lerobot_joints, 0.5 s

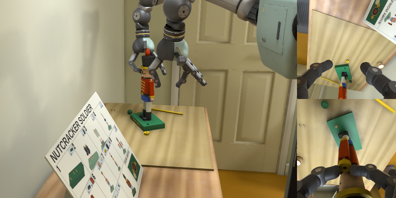R joints 116 43 -120 94 -68 28 -43, 560 -239 223, -5 21 -98, -100 -8 4, 14, tips 0 -19 129, 23 88 140, 0 13 131, -23 80 145. L joints 132 42 -125 110 -59 31 -17, 518 177 300, 3 -25 -97, 100 7 1, 46, tips 0 33 145, 23 -102 129, 0 -31 147, -23 -102 129. Torso joints 776. Base. Camera 668 1179 590, -8 -94 -32, -100 8 2
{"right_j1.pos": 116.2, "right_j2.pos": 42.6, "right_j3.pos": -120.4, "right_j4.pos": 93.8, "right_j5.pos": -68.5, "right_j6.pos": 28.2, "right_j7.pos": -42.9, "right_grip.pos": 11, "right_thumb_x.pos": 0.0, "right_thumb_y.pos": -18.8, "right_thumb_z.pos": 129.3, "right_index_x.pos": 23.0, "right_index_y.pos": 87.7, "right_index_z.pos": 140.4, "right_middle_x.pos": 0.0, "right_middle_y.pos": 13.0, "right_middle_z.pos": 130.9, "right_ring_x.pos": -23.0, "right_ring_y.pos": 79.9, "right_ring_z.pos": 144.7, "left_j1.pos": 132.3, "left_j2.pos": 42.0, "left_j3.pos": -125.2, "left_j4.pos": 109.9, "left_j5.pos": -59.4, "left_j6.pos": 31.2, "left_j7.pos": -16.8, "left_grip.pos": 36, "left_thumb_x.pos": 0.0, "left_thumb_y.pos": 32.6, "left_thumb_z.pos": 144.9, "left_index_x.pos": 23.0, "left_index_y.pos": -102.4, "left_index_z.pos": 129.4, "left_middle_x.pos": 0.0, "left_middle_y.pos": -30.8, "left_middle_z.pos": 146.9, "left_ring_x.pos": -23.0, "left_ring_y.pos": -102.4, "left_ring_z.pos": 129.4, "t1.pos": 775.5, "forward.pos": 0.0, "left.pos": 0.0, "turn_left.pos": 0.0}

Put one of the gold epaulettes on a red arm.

{"right_j1.pos": 114.8, "right_j2.pos": 42.6, "right_j3.pos": -120.7, "right_j4.pos": 93.5, "right_j5.pos": -67.5, "right_j6.pos": 27.3, "right_j7.pos": -43.1, "right_grip.pos": 0, "right_thumb_x.pos": 0.0, "right_thumb_y.pos": -5.7, "right_thumb_z.pos": 122.0, "right_index_x.pos": 23.0, "right_index_y.pos": 80.3, "right_index_z.pos": 144.1, "right_middle_x.pos": 0.0, "right_middle_y.pos": -6.3, "right_middle_z.pos": 118.4, "right_ring_x.pos": -23.0, "right_ring_y.pos": 77.2, "right_ring_z.pos": 144.7, "left_j1.pos": 132.2, "left_j2.pos": 41.9, "left_j3.pos": -125.2, "left_j4.pos": 109.6, "left_j5.pos": -59.4, "left_j6.pos": 31.3, "left_j7.pos": -16.9, "left_grip.pos": 36, "left_thumb_x.pos": 0.0, "left_thumb_y.pos": 33.2, "left_thumb_z.pos": 145.0, "left_index_x.pos": 23.0, "left_index_y.pos": -102.4, "left_index_z.pos": 129.6, "left_middle_x.pos": 0.0, "left_middle_y.pos": -30.5, "left_middle_z.pos": 146.9, "left_ring_x.pos": -23.0, "left_ring_y.pos": -102.4, "left_ring_z.pos": 129.5, "t1.pos": 775.3, "forward.pos": 0.0, "left.pos": 0.0, "turn_left.pos": 0.0}
